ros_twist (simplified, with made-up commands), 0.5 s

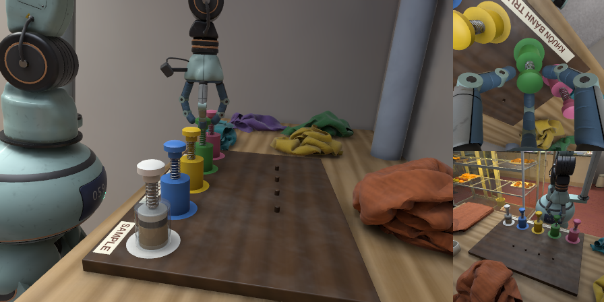R 332 17 143, 0 0 -100, 0 100 0, 44, tips 0 -29 146, 27 15 145, -25 16 146. Base. Camera 368 -687 297, 3 95 -31, 100 -2 4

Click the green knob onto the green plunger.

twist: {linear: {x: 0.000, y: 0.003, z: 0.017}, angular: {x: 0.00, y: 0.00, z: 0.00}}
gripper: {position: 0.051}
thumb: {thumb_x: 0.000, thumb_y: 0.000, thumb_z: 0.000}
index: {index_x: -0.003, index_y: -0.001, index_z: 0.001}
middle: {middle_x: 0.000, middle_y: 0.000, middle_z: 0.000}
cmd_vel: {linear: {x: 0.000, y: 0.000}, angular: {z: 0.000}}
